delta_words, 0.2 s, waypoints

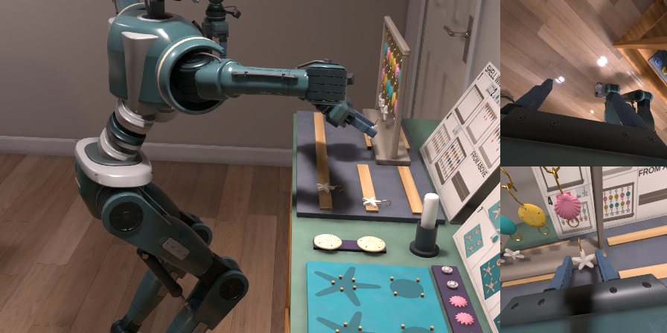R 329 623 1631, 85 53 -3, -4 2 -100, 43. L -103 591 2212, 0 100 0, 42 0 -91, 110. Base. Camera 722, 1 41 91, 100 -2 0

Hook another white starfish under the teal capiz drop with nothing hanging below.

R right 10 away 49 tipright 9 close 8 L right 0 tipaway 0 B500500500
